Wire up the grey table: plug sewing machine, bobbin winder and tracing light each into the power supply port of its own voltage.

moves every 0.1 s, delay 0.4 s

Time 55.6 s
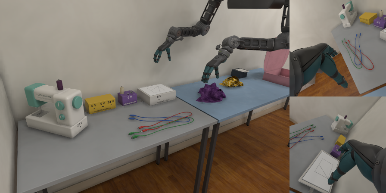C523 R537584610500600500413500451096t515488623i521606624m504606625r487607622e623532684 L595587519499600500587500549096t515512623i521394624m504394625r487393622e708537537

hold
Lm500502500
Li498500500m500519499r500511501
Li496500500m500544485r500542494
Li495500500m502555462r502563467
Lm502541456r503551448
Li498500500m502517469r503523456
Lr501502477
Lm500501494r500500492
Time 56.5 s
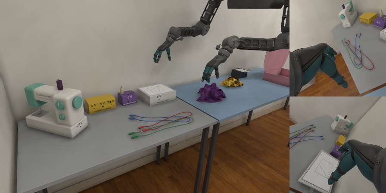C523 R537584610500600500413500451096t515488623i521606624m504606625r487607622e623532684 L595587519499600500587500549086t515512623i518395624m504428617r487423620e708537537

Lm500500496r500500496
Rm500498500
Ri498500500m500481499r500489501
Ri496500500m500456485r500458494
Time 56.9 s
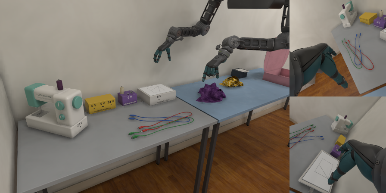C523 R537584610500600500413500451096t515488623i521606624m504606625r487607622e623532684 L595587519499600500587500549072t515512623i515395624m506456578r490460569e708537537

Ri495500500m502445462r502437467
Rm502459456r503450448
Ri498500500m502483469r502478458
Rr501496479
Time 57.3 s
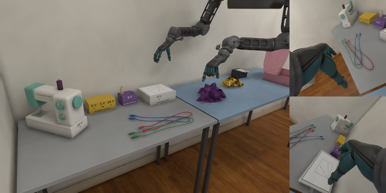C523 R537584610500600500413500451096t515488623i520606624m504594625r487599622e623532684 L595587519499600500587500549072t515512623i515394624m506456575r490460566e708537537

Rm500499494r500499493
Rm500500496r500500495
R500502500 L500502500
R500509500r500501498e500509500 L500509500e500509500
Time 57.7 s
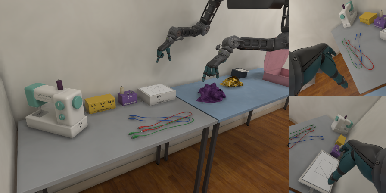C523 R537584610500600500413500451071t515488623i516605624m506544579r490540573e623532684 L595587519499600500587500549072t515512623i515394624m506456575r490460566e708537537

R500517500e500518500 L500517500e500518500
R501524500e500523500 L500524500e500523500
R500527500e501522499 L500527500e500522501
R500525500e500522499 L500525500e500521501
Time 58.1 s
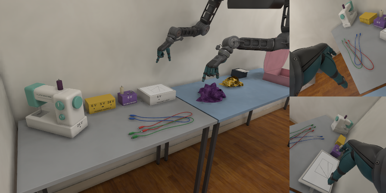C523 R537584610500600500413500451072t515488623i515605624m506544575r490540567e623532684 L595587519499600500587500549072t515512623i515394624m506456575r490460566e708537537

R500522500e500521500 L500522500e500521500
R500519500e500521500 L500520500e500521499
R500520500e500521500 L500520500e500521500
R500517500e499521501 L500517500e500521500
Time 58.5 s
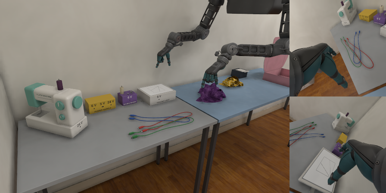C523 R537595610500600500413501451072t515488623i515605624m506544575r490540566e624540684 L595598519499600500587500549072t515512623i515394624m506456575r490460566e708545537

R500510500e499516501 L500510500e500517499
R499503500
hold
hold
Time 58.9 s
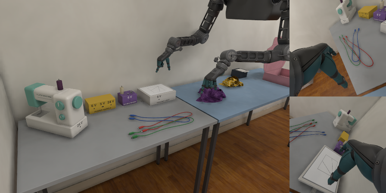C523 R537604610500600500413501451072t515488623i515605624m506544575r490540566e624549684 L595607519499600500587500549072t515512623i515394624m506456575r490460566e708554537

hold
R501499498t500501500i500499500 L500502501500499500500t500499500i500501500
R505491492500499500500t500512501i500489501 L501507506501495501500t500488501i500511501e501500503
R510482484499497501500t500512501i500488501 L503515513503489502500t500488501i500512501e503501504
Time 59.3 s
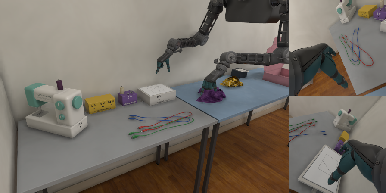C523 R537605610500600500413500451072t515488623i515605624m506544575r490540566e623553684 L595608519499600500587501549072t515512623i515394624m506456575r490460566e708558537

R515470474498495502500t500515501i500485501 L506524521505482504500t500487499i500515495e504501507
R520462466499494502500t500513500i500486500 L507531527506476506500t500489493i500514487e503501511
R522456462499494502500t500513500i500487500 L507535531506473507500t500487486i500514484e501501513
R523455461498494502500t500513500i500488500 L507537533506472508500t501489484i501511488e497502513
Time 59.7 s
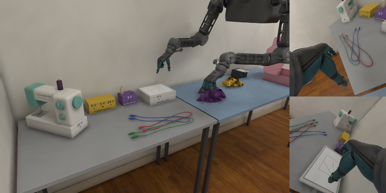C523 R538603607500600500413500450061t515495624i515598625m506544575r490540566e623553684 L595610521498600501585501553061t515505624i515402625m506456575r490460566e708558538

R523454460498494503500t500512500i500488500 L508537534506472508500t501489489i501510495e493502513
R523454460498493502500t500510500i500488500 L508537533505472509500t501488495i501509499e488502513
R523454460498493502500t500509500i500489500 L507535532503473510500i501505500e483501514
R522454461498493502500t500509500i500496500 L506534531502474509500t501492500i501505500e480501522
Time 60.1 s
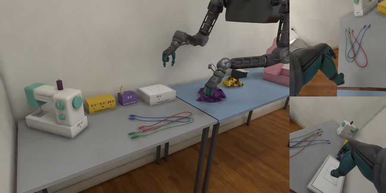C523 R545586593497600498418496444036t515511624i516581625m506544575r490540566e623554680 L598623532489599508562501579034t515488614i516422610m506456575r490460566e709558542

R522454460498494502500t500503500i499497500 L506529528502477508500t500499499i501505498m500500499e480500528
R522454460498494502500t500504500e474492470 L505524525502480507500t500502500i500503500e480499523
R523454460498493502500t500505499i500493499m500500499r500500499e466486473 L504518517501485505500t500500499e481498511
R522455461498493502500t500502500i500499500m500500499r500499500e462481473 L502513512500490504500t501497500m500500501e483498503
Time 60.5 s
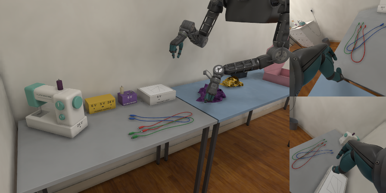C523 R555567576493600494424491436017t515524625i516567625m506544575r490540566e619555669 L601638546473596506527501596017t517476607i517431608m506456575r490460566e705559547

R522455460497494502500m500499500r500499500e461476471 L502507506500494502500t500494498i501507497m500500499r500499499e490499500
R522455461497494501500m500500501r500500501e459470470 Lt500498500i500500499m500500501r500499500e496500500
R521454461498493501500r500501500e459464468 Li500499500
R521453461497493501500e459456468 Lm500500501r500500501
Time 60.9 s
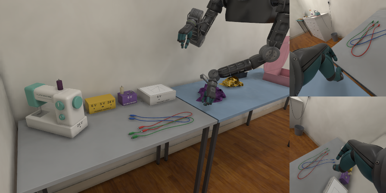C523 R563547559490599491430487430009t515530624i515563625m506544574r490540566e609552657 L602648554463593500501500600014t517475606i517434608m506456574r490460566e696559556

R521454461497494501500e459448470
R521455462497494501500e463442471
R520455462497494502500e476447468
R520457463497494502500e492460464
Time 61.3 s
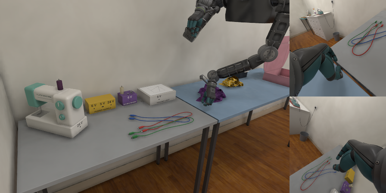C523 R571530544489598487437483425010t515529625i515565625m506544575r490540566e592540644 L603649556462593499497500600010t517471606i518436607m506457574r490459566e694559556

R519462467497494501500
R515468472498495501500
R510476479498497501500
R508483486498498500500
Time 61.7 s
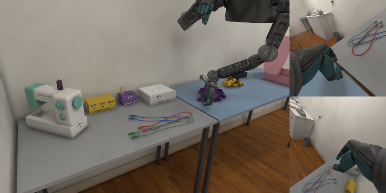C523 R581508525487597482445477420010t515529625i515565625m506544575r490541566e577517631 L602649555462593499497500600011t517472606i518435607m506457574r490459566e694558556

R504491493
hold
hold
hold
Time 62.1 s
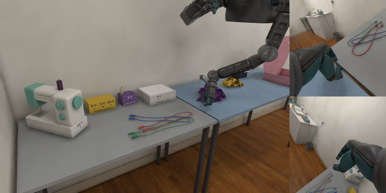C523 R587496515487597478450475417010t515529625i515565625m506544575r490541566e578507618 L603649555462593499497500600011t517472606i518435607m506457574r490459566e694559556

B502500499
B508500495
L499500499 B517500490
B527500485
B536500480
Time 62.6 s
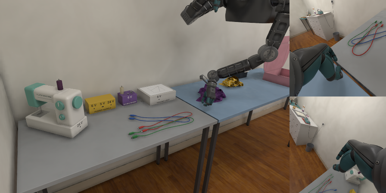C523 R588495513487597478451474417010t515529625i515565625m506544575r490541566e579506616 L603649555462593499497500600011t517472606i518435607m506457574r490459566e694559556

B544501476
B551502471
B558503468
B563505465
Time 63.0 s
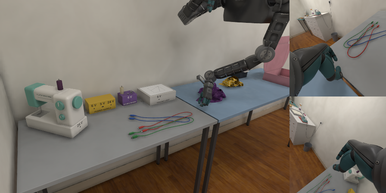C523 R578495513487597478448474419010t515529625i515565625m506544575r490541566e574506616 L594649554462593500501500600011t517472606i518435607m506457574r490459566e687559553

B567507463
B570508461
R500500500 B571511460
B571513459
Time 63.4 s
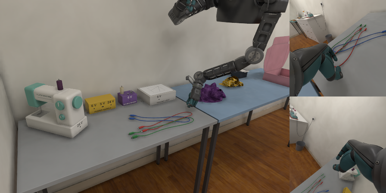C523 R550495511485597479441474423010t515529625i515565625m506544575r490541566e557506614 L570649550462593503509500600011t517472606i518435607m506457574r490459566e665559542

B570515460
B567517462
B563518464
B557517466
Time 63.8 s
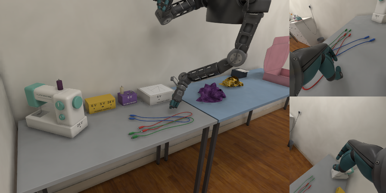C523 R520495509483597481434474430010t515529625i515565625m506544575r490541566e534506611 L543649547463593507519500598011t517472606i518435607m506457574r490459566e633559527

B551517469
B544516473
B537514478
B529512483
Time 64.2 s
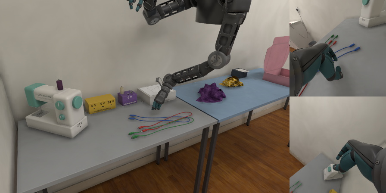C523 R483495507480597483426474438010t515529625i515565625m506544575r490541566e512506608 L511649542464593511531500595011t517472606i518435607m506457574r490459566e601559513

B520509488
B512505493
hold
hold
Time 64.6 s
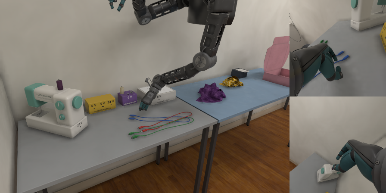C523 R463495508479597485421474444010t515529625i515565625m506544575r490541566e498506605 L493649540465593514538500592011t517472606i518435607m506457574r490459566e579559504

hold
hold
hold
L500500500
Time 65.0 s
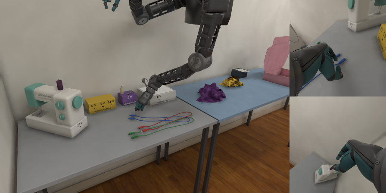C523 R458495508479597485420474445010t515529625i515565625m506544575r490541566e494506604 L489649539465593515540500592011t517472606i518435607m506457574r490459566e572559501

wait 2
L496503498
L491507495e487499498
L485511491e478497497
L483514489e473496498
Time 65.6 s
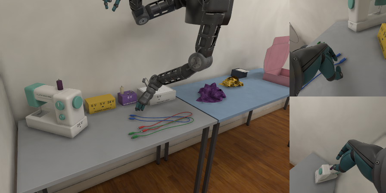C523 R458495508479597485420474445010t515529625i515565625m506544575r490541566e494506605 L489649539465593515540500592011t517472606i518435607m506457574r490459566e572559501

L484514490e473495500
L486513492e476495502
L491512495500501500500e481495504
L496510498e487496504
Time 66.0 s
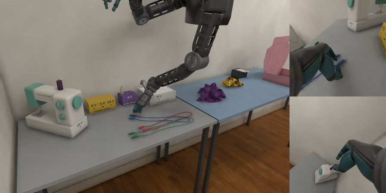C523 R458495507479597485420474445010t515529625i515565625m506544575r490541566e494506604 L485652537465593515540500592011t517472606i518435607m506457574r490459566e567558501

Le494498503
L500502500
hold
Li499499501
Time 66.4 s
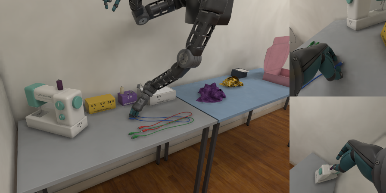C523 R458495507479597485420474445010t515529625i515565625m506544575r490541566e494506604 L480658534465593515540501591011t517472606i518435607m506457574r490459566e557556502

hold
hold
L501503499i499498501
L502505499501500499500
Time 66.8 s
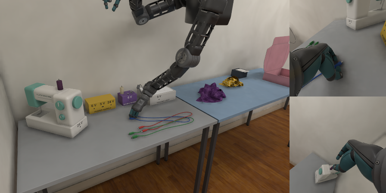C523 R458495508479597485420474445010t515529625i515565625m506544575r490541566e494506604 L479658534465592515541501591011t517472606i518435607m506457574r490459566e556555503

L500500500500500500500
L499497500500500500500
Li500501500
hold
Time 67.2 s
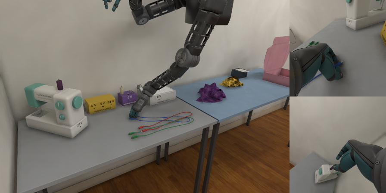C523 R458495508479597485420474445010t515529625i515565625m506544575r490541566e494506604 L479659534465593515541501591011t517472606i518435607m506457574r490459566e555555503

hold
hold
Lt501496500i501505499
L501500500
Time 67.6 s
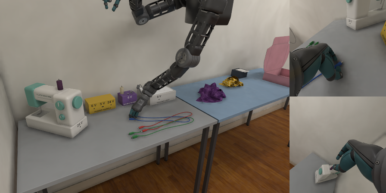C523 R458495507479597485420474445010t515529625i515565625m506544575r490541566e494506604 L479658534465593515541501591012t517472606i517434608m506457574r490459566e556555503

Lt500496500i500505500
Li500505500
Lt500498500i501505500
Lt500498500i501505500
Lt500497500i501505500
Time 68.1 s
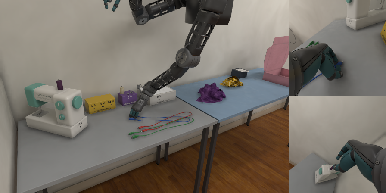C523 R458495508479597485420474445010t515529625i515565625m506544575r490541566e494506604 L480658534465593515541501591006t518469606i518438608m506457574r490459566e556555503

Lt500499499i500502499
Lt501494496i501506496m500500498r500500498
Lt502488493i502510493m500500497r500500497
L500500500t501487493i502511493m500500497
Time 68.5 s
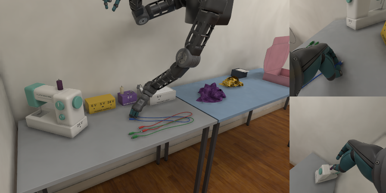C523 R458495507479597485420474445010t515529625i515565625m506544575r490541566e494506604 L480658534465593515541501591002t518467607i519443608m506457574r490459566e556555503

Lt501485492i502512493m500500497r500500497
Lt500491496i500508497m500500497r500500497
Lt501491496i501508497m500500497
Lt499499503i499500503m500500505r500500504
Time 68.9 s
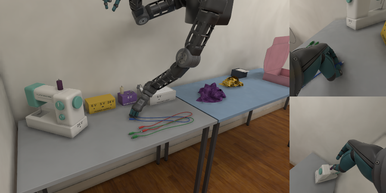C523 R458495507479597485420474445010t515529625i515565625m506544575r490541566e494506604 L480658534465593515541501591000t519465606i520446605m506457572r490459564e556555503

L500500500t500501501i499498502
Lt500499500i500500501m500500503r500500503
Lt500497498i500503499m500499498r500500499
Lt500496498m500500497r500500497
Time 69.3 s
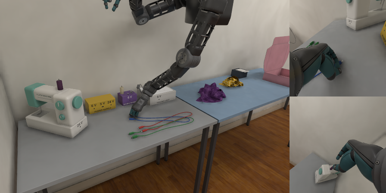C523 R458495507479597485420474445010t515529625i515565625m506544575r490541566e494506604 L480658534465593515541501591000t518460604i520450605m506457569r490459561e556555502

Lm500500497
L500500500t500497499i500502500
hold
hold
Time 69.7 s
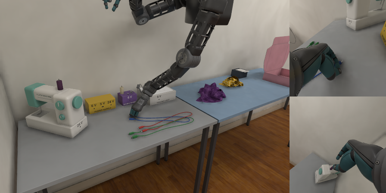C523 R458495508479597485420474445010t515529625i515565625m506544575r490541566e494506604 L479658534465593515541501591000t518461605i520450606m506456572r490460564e556555502

Lt501495498i501503499
L500500500r500499499
Lt501496498i501502499m500500499
Lt500497499i500502499
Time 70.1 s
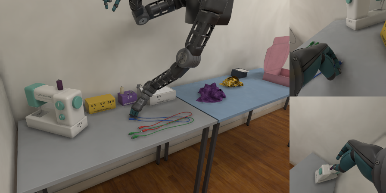C523 R458495508479597485420474445010t515529625i515565625m506544575r490541566e494506604 L479658534465593515541501591000t517461606i520450606m506457570r490459562e556555502

Lt500498499
Li500501499m500500501
Lt500500499i500499500r500501501
Lt500506500i499492501m500500503r500501503
Lt500511501i498486501m500500504r500501504
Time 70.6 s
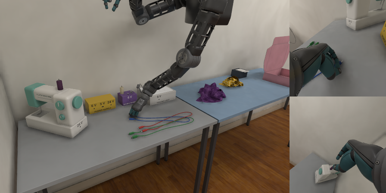C523 R458495508479597485420474445010t515529625i515565625m506544575r490541566e494506604 L479658534465593515541501591000t518461606i520450607m506457569r490459561e556555502

Lt500511502i498485501m500500504
Lt500507501i498488501r500500502
Lt500502500i499496500
L500495500
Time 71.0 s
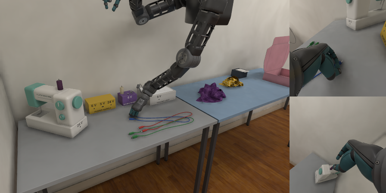C523 R458495507479597485420474445010t515529625i515565625m506544575r490541566e494506604 L479658534465593515541501591000t517462605i520448607m506457570r490459563e556555502

L500488499i500502500
L501481499i500502500
L500476499
L499477500
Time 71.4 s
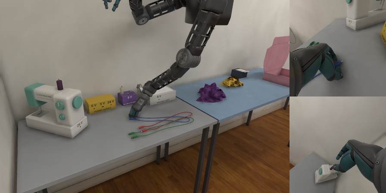C523 R458495507479597485420474445010t515529625i515565625m506544575r490541566e494506604 L479658534465593515541501591013t517473607i518432608m506457574r490460566e556555502

L500482499
L500490500
hold
hold
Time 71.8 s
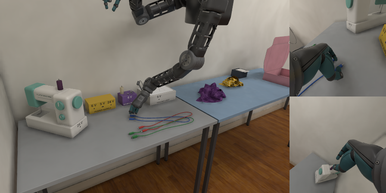C523 R458495508479597485420474445010t515529625i515565625m506544575r490541566e494506604 L480650534466593515541500591012t517472607i517434608m506457574r490460566e560557496

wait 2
L507492504500501500500
L515487508500502500500
L521492509500503500500
L519501509501504500500
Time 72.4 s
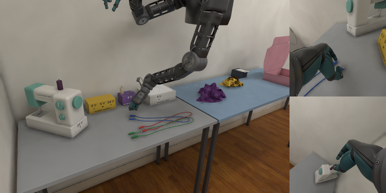C523 R458495508479597485420474445010t515529625i515565625m506544575r490541566e494506604 L480646534466593515541500591012t517472607i517434608m506457574r490460566e562558493

L511509506501503500500
L504514502500502500500e496499503
L500511501
hold
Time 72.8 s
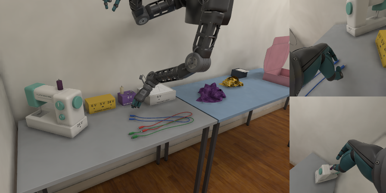C523 R458495507479597485420474445010t515529625i515565625m506544575r490541566e494506604 L485642536466593516543500590012t517472607i517434608m506457574r490460566e567558491

hold
hold
L496504497
L492509495
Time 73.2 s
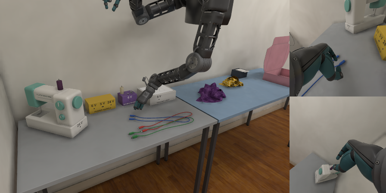C523 R458495508479597485420474445010t515529625i515565625m506544575r490541566e494506604 L488646538466593517546500589012t517472607i517434608m506457574r490460566e567558491

L486514493
L484517492
L486518493
L491517495
